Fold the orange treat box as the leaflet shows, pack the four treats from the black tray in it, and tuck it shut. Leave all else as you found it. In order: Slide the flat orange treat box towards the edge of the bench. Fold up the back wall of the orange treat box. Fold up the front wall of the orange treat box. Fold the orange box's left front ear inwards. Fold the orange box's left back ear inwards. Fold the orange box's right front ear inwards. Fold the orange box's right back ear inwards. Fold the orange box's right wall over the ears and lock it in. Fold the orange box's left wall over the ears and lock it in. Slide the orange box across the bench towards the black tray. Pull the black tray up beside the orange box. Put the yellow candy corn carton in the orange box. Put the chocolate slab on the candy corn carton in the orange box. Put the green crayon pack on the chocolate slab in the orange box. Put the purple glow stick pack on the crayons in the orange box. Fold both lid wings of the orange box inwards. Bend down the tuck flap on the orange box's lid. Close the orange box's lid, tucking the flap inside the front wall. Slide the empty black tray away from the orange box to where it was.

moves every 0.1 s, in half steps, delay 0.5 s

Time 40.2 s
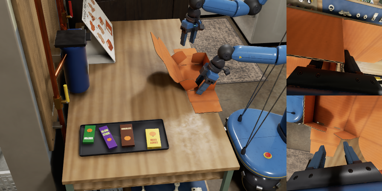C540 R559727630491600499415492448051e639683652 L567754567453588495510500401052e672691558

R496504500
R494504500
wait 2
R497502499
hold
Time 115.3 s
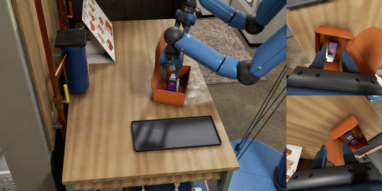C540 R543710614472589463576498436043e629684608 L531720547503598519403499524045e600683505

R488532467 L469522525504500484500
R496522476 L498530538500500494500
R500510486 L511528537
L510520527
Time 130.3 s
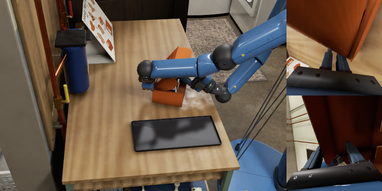C540 R544715557416450519451587512066e642688577 L511742560513581558482559421016e575666506

R527478493489500457500 L499500499
R538468491488500453500
R537460489488500450500
R520452492488500448500 L500498500
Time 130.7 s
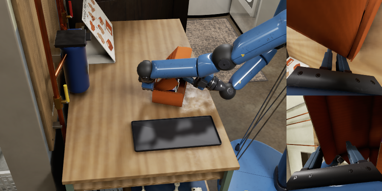C540 R545713557410462522463593509066e652692583 L511743560514581558482559421016e575666506

R503442494488500448500
R487434493488500445500
R475436494487500443500
R462452498485500442500
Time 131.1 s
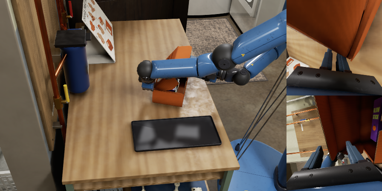C540 R552708556403496524496600501066e667693594 L511743560514581558482559421016e575665506

R450472504487498440500
R438494511488498442500
R433508515488500445500
R445510515489500457500
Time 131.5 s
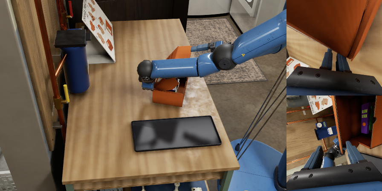C540 R554696554410537522536593491066e665693592 L511742560513581558482559421016e575666506

R463506511492500472500
R484502504497502486500
hold
hold
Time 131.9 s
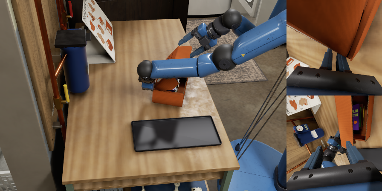C540 R543689555435574515572567484066e640688579 L511742560513581558482559421016e575666506

hold
R504516499499500496500
R507536499496500490500
R514552497496500484500
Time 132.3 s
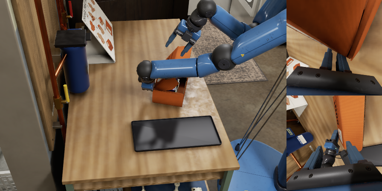C540 R534691557455588511586547480066e624681576 L511743560513581558482559421016e575666506

R521560496496500482500
R526560495496500484500
R527554493496500487500
R526552495497500489500
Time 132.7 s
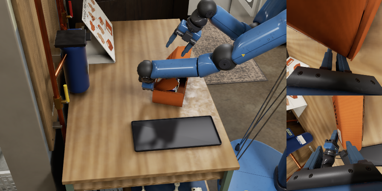C540 R535692557456589511587546480066e624681576 L511742560513581558482559421016e575666506

R521554496499500490500
R513552499499500493500
R503550500499498496500
R487544504499500496500
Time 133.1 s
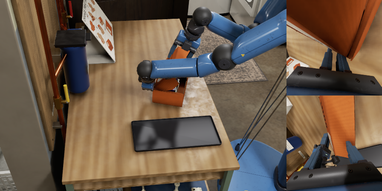C540 R538705556467594508592534478066e626682578 L511742560513581558482559421016e575666506

R476534507499500496500
R470522507500500497500
R476512507500500497500
R484504504
